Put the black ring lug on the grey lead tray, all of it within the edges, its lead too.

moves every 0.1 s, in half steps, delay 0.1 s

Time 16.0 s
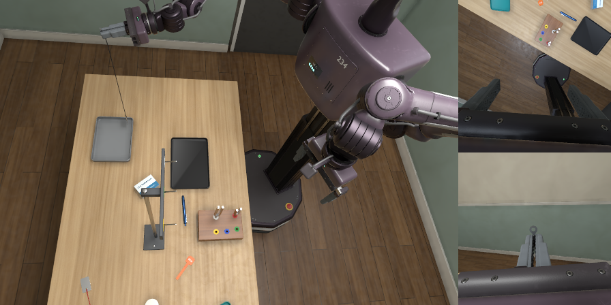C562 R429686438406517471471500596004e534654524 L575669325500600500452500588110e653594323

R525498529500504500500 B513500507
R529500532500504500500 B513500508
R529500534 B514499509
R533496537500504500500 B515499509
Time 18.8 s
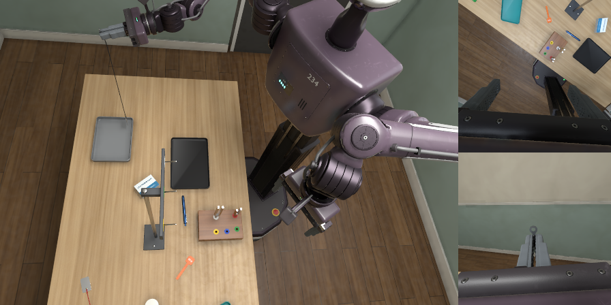C562 R429686437406518470470500595004e536649519 L562670305500600500442500582110e639594312

Re509524501 L504518501e496520501
Re507526502 L503522501e498522501
Re509530501 L503526501e498526501
R502496499e509534501 L504530499e498532501
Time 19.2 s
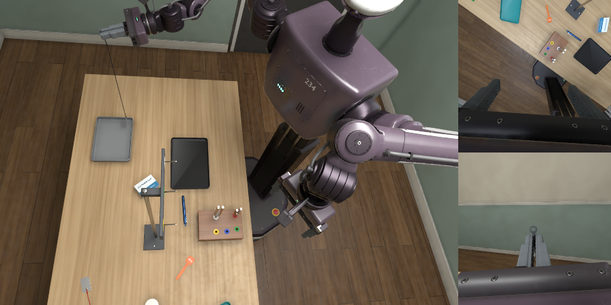C562 R429686437406518470470500595004e538653519 L562675305500600500442500582110e639598312

Re507538502 L504534499e497536499
Re507542502 L504536501e497536499
Re507542502 L504538501e497538499
Re503544501 L504540501e497540499
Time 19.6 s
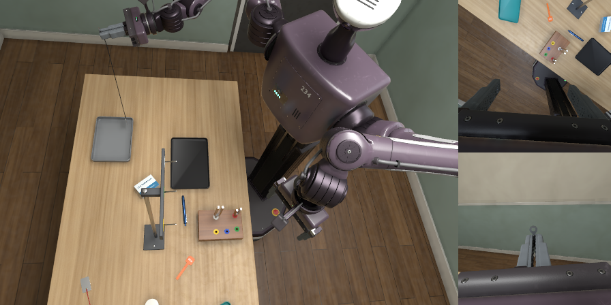C562 R429686437406518470470500595004e540662520 L562683305500600500442500582110e639606312

Re500546500 L503542501e497540499
Re497544499 L502542499e497540499
Re496544499 L504542499e497540499
Re493544498 L504542499e497540499
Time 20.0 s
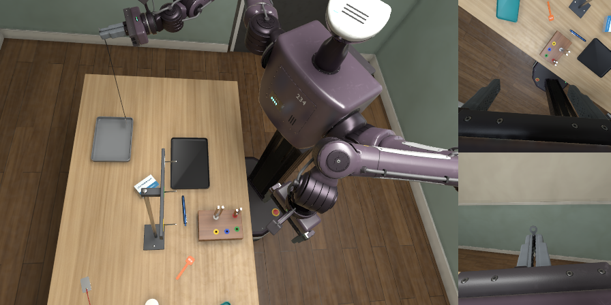C562 R429686437406518470470500595004e541671520 L562692305500600500442500582110e639615311

R503498501e489544498 L503540501e497540499
Re487544498 L503538501e498540501
Re484544497 L504534501e499538503
Re482542496 L504530499e499536503
